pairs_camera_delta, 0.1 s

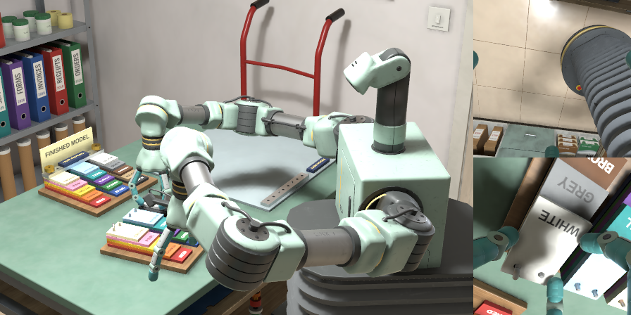R -214 110 1945, -1 93 36, -39 33 -86, 63, tips 0 -44 146, 30 21 146, -30 21 146. L -87 201 1424, 1 90 43, -3 -43 90, 142, tips 0 82 147, 71 -41 147, -71 -41 147. Base. Camera 1840, -1 -90 -43

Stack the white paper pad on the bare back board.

R: position x=+1 y=+4 z=+1 rotation rx=+0.0 ry=+0.0 rz=+0.1 grip=+2 thumb thumb_x=+0 thumb_y=+1 thumb_z=+0 index index_x=+6 index_y=+0 index_z=+1 middle middle_x=-5 middle_y=-1 middle_z=+0 | L: position x=+0 y=+0 z=+0 rotation rx=+0.1 ry=+0.0 rz=+0.0 | base forward=+0 left=+0 turn_left=+0.0
